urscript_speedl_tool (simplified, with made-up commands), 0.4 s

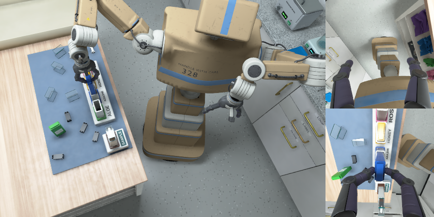R -243 1027 574, 0 100 0, 93 0 36, 17, tips 0 -17 146, 0 17 146. L 349 959 403, 0 100 0, -100 0 9, 126, tips 0 75 146, 0 -74 147. Base. Camera 1269, 9 91 40, 100 -10 0

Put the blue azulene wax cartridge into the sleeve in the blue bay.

right: speedl(in_tool([0.000, -0.001, 0.128, 0.00, 0.02, 0.02]), a=5)
right: rq_move(250)
right: set_thumb([0.000, 0.000, 0.000])
right: set_index([0.000, 0.000, 0.000])
left: speedl(in_tool([0.000, 0.000, 0.000, 0.00, 0.00, 0.00]), a=5)
left: rq_move(0)
left: set_thumb([0.000, 0.000, 0.000])
left: set_index([0.000, 0.000, 0.000])
set_base([0.000, 0.000, 0.000])
